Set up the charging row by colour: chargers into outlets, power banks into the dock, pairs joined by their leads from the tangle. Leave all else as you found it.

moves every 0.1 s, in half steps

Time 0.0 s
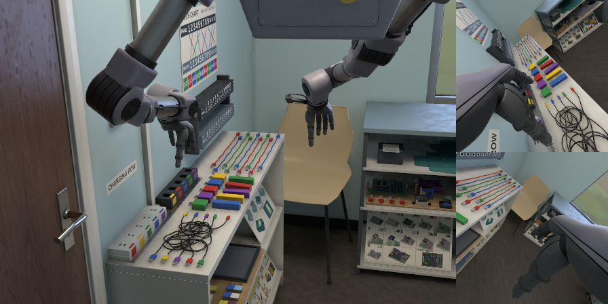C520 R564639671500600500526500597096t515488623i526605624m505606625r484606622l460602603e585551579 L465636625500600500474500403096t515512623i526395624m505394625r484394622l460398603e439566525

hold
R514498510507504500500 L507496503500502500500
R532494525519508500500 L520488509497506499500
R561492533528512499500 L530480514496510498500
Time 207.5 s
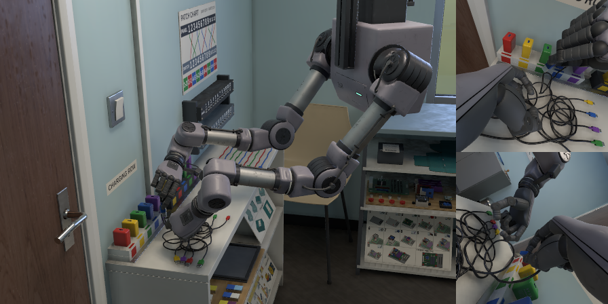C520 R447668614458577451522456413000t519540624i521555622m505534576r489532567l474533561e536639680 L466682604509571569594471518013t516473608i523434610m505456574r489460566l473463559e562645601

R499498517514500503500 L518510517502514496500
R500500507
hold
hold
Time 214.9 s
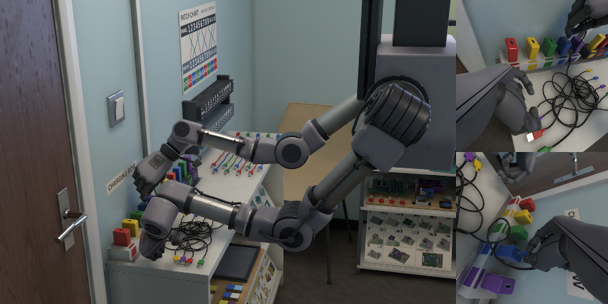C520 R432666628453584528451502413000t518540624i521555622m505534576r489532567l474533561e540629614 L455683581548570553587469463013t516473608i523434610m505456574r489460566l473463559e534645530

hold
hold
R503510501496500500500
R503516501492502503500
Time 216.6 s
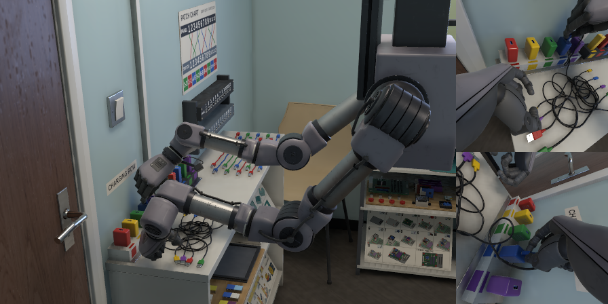C520 R433669628452585523451495413000t516542624i521557623m505534576r489532567l474533561e542631616 L455684581548570553587469463013t516473608i523434610m505456574r489460566l473463559e534645530

R499500498500500500500
R499496498
R499494498
hold
hold
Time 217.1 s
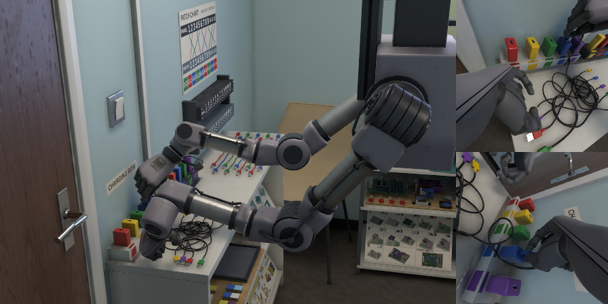C520 R433669628452585523450495413000t516542624i521557623m505534576r489532567l474533561e542631616 L455683581548570553587468463013t516473608i523434610m505456574r489460566l473463559e534645530

Rt510485500i500505498
Rt515475498i501511499
Rt519478496i501511499
Rt505484498i501514500
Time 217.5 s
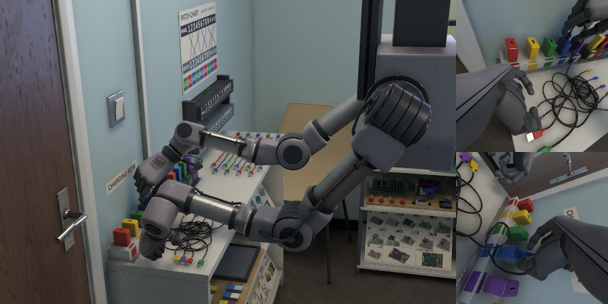C520 R432668628451584523451495413013t531522622i522566622m505534576r489532567l474533561e542630615 L455683581548570553587469463013t516473608i523434610m505456574r489460566l473463559e534645530

Rt493502502i500503502
Rt488508504i500498503
Rt491509503i499494503
Rt496506501i500496501
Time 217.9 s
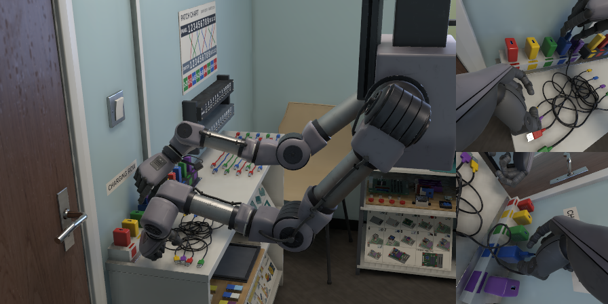C520 R432668628451584523451495413011t522525625i522568625m505534576r489532567l474533561e542630615 L455683581548570553587469463013t516473608i523434610m505456574r489460566l473463559e534645530

hold
hold
hold
R506490499
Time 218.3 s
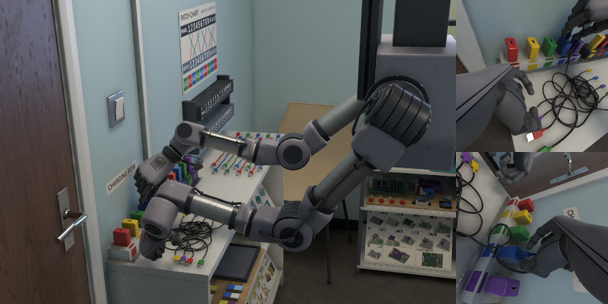C520 R433668628451584523450495413007t521528625i522566625m505534576r489532567l474533561e542631615 L455683581548570553587469463013t516473608i523434610m505456574r489460566l473463559e534645530

R511480495
R518470491
R521466489
R518466491
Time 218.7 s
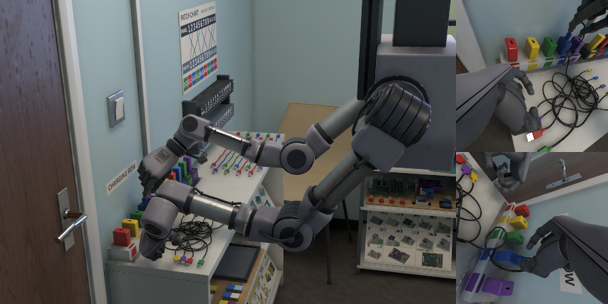C520 R436662626451584523451495413007t521528625i522566625m505534576r489532567l474533561e544633613 L455683581548570553587468463013t516473608i523434610m505456574r489460566l473463559e533645530

R515474493
R507486496
R503496498
hold
R500500500
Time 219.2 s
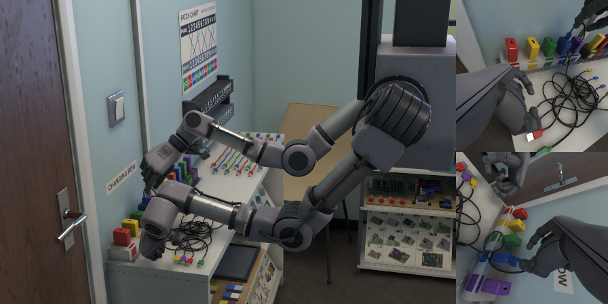C520 R438659625451584523451495413007t521528625i522566625m505534576r489532567l474533561e545634612 L455683581548570553587469463013t516473608i523434610m505456574r489460566l473463559e533645530

R499498498 L499498498t500502500i500498500
R504492488493500500500 L498494489494496501500t500506500i501494500
R510488475484500501500 L495490477485492502500t500509501i501491500
R512490462475498502500 L494486468478488502500t500510502i501490502
